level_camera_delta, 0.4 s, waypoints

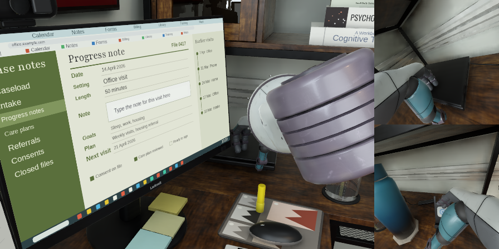R 726 361 698, -60 78 17, 28 0 96, 119, tips 21 -14 152, 30 130 154, 6 130 155. L 189 437 926, -3 98 20, 39 19 -90, 73, tips 21 -10 153, 30 -106 155, 5 -101 154. Camera 490, 0 35 94, 100 -1 0

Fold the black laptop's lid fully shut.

R500500500 L500512497499500499501t500500499i500500500m501500501
